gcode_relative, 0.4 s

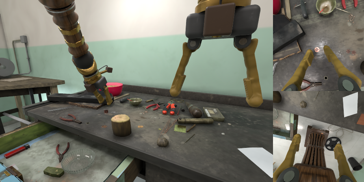R 428 51 199, 0 0 -100, 0 -100 0, 100. L 627 471 67, 47 -1 -88, 0 -100 1, 32. Camera 169 46 259, 84 48 -24, 49 -87 -1

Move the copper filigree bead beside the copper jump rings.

T2 G91 G1 X2.7 Y0.8 Z-4.3 A0.1 B-1.1 C0.0 S32.2
